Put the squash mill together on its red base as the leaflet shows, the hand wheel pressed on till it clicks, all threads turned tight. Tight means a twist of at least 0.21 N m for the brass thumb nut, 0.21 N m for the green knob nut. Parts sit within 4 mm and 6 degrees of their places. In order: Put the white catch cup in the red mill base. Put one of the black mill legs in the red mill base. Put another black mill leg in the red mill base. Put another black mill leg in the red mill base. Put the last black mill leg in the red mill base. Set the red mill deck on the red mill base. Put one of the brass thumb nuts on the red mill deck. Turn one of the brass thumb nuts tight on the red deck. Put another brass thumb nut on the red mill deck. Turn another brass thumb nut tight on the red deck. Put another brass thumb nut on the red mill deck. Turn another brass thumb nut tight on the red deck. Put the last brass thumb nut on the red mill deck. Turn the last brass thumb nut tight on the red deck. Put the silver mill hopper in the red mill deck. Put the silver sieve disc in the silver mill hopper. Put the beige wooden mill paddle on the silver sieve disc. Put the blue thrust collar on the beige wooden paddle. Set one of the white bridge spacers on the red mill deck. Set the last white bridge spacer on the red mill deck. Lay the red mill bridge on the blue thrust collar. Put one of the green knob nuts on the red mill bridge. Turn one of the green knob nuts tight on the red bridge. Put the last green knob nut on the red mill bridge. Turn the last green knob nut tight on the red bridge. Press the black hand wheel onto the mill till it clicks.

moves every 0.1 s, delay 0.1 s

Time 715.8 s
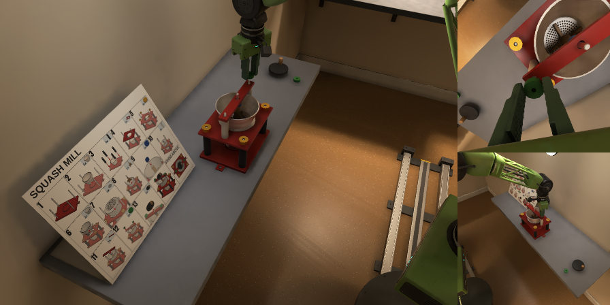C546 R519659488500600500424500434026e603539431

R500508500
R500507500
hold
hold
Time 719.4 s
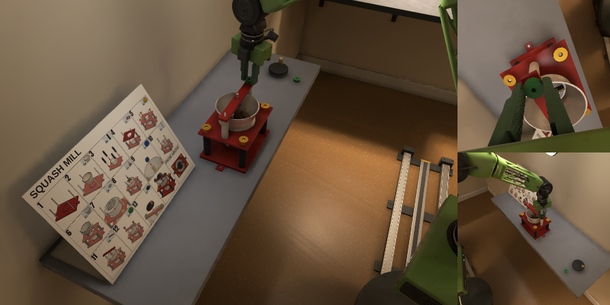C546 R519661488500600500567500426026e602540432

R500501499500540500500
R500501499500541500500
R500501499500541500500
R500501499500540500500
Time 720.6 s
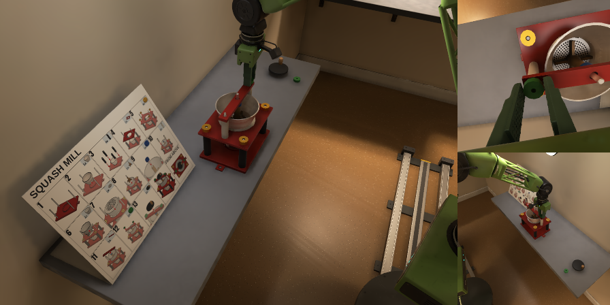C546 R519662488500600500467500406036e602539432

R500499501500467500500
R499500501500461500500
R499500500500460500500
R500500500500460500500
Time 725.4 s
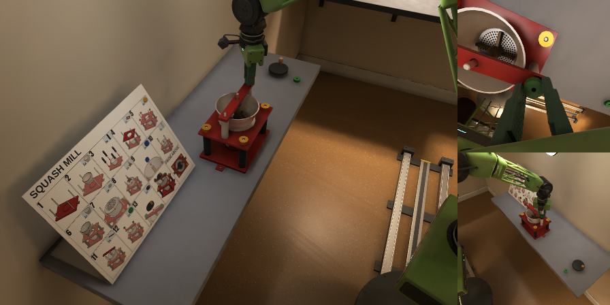C546 R519661488500600500495500600025e602540432

R500500500500539500500
R500500500500539500500
R500500500500540500500
R500500500500540500500
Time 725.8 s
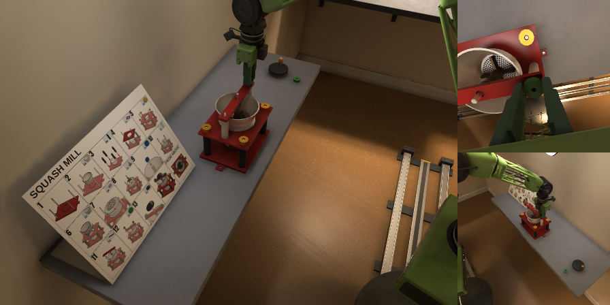C546 R519661488500600500553500585025e602540432

R500500500500540500500
R500500500500540500500
R500500500500540500500
R500500500500540500500
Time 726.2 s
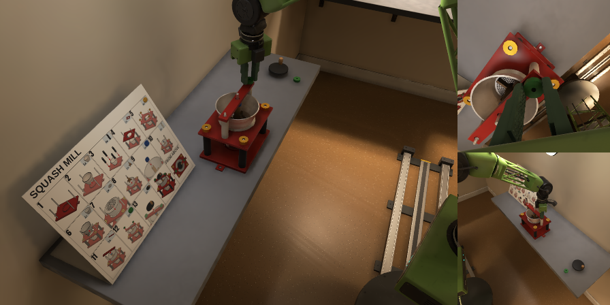C546 R519661488500600500592500539025e602540432

R500500500500540500500
R500500500500540500500
R500500500500540500500
R500500500500540500500
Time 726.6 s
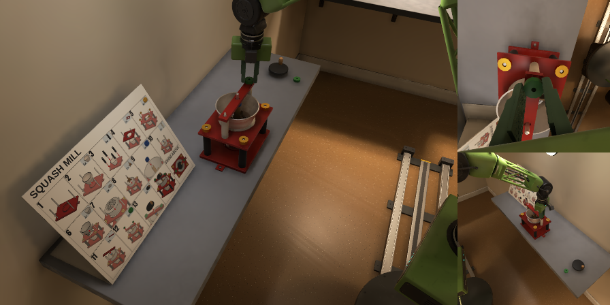C546 R519661488500600500598500480025e602539432

R500500500499539500500
R500500500499539500500
R500500500500540500500
R500500500500540499500
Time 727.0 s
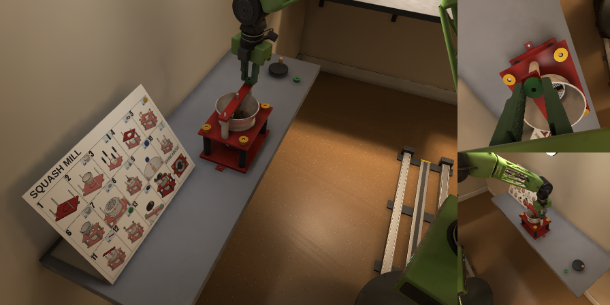C546 R519662488499600500569500428025e602539432

R500500500500540500500
R500500500500540500500
R500500500500540500500
R500500500500540500500
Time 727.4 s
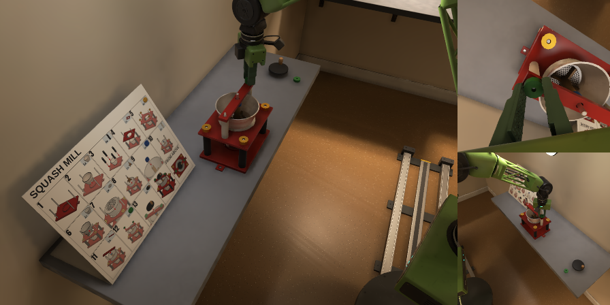C546 R519662488500600500515500401025e602540432

R500500500500540500500
R500500500500537500500
R499500500500523500500
hold
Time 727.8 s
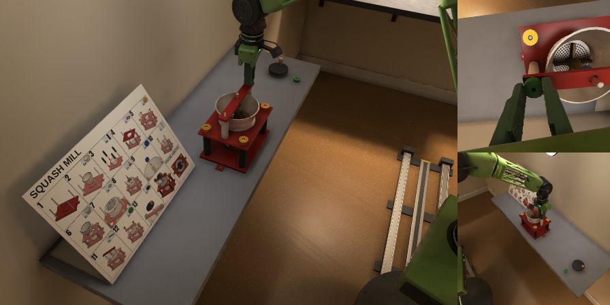C546 R519662488500600500466500406025e602540432

hold
hold
R500500500500499500510
R500500500500496500500
R500500500500482500500
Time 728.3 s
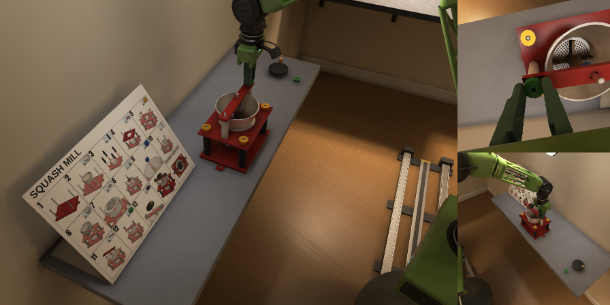C546 R519662488500600500466500406030e602540432

R500500500500467500500
R500500500500460500500
R500500500500459500500
R500500500500459500500
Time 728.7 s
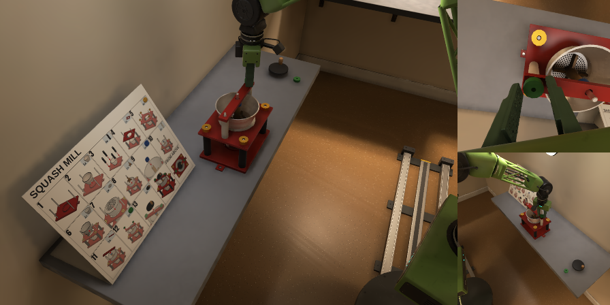C546 R519662488500600500514500401035e602540432

R500500500500460500500
R500500500500460500500
R500500500500460500500
R500500500500460500500
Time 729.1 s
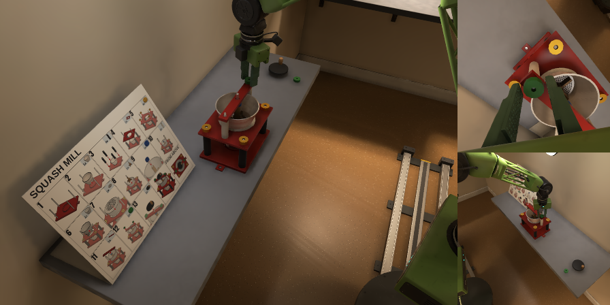C546 R519662488500600500569500428035e602540432

R500500500500459500500
R500500500500459500500
R500500500500460500500
R500500500500460500500
